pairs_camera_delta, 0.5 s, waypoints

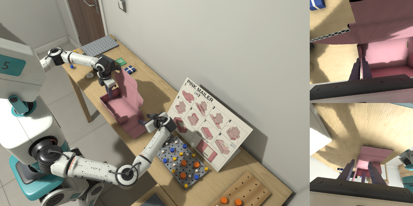R -59 91 1280, -48 -5 87, -77 50 -40, 54. L -281 -51 1416, -1 60 80, 63 62 -46, 9. Base. Camera 1125, 0 -62 -79

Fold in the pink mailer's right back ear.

R: position x=-25 y=-8 z=+39 rotation rx=-0.4 ry=+0.9 rz=-0.1 | L: position x=+0 y=+1 z=+1 rotation rx=+0.7 ry=-0.5 rz=+0.3 grip=-3 | base forward=+0 left=+0 turn_left=+0.0
